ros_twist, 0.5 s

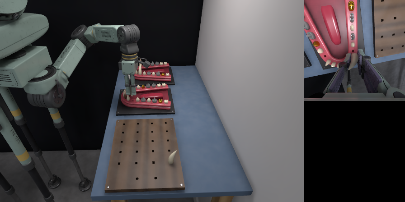R 566 112 91, 0 -10 -100, 0 -100 10, 17. Camera 770 -622 584, -12 80 -59, 99 14 -1

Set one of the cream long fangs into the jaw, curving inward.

twist: {linear: {x: 0.000, y: 0.002, z: -0.027}, angular: {x: -0.01, y: 0.00, z: 0.00}}
gripper: {position: 0.001}
